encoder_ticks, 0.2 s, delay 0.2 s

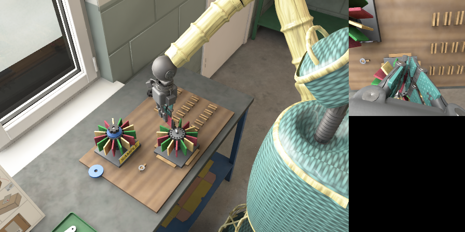R joints 143 17 45 118 -47 -53 84, 591 12 151, 1 1 -100, -32 -95 -1, 6. Torso joints 446. Camera 59 681 1046, 40 -56 -73, -81 -59 0
3675,2237,2564,3386,1513,1439,3006,6,446

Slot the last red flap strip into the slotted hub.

3664,2233,2561,3388,1501,1450,3009,0,447
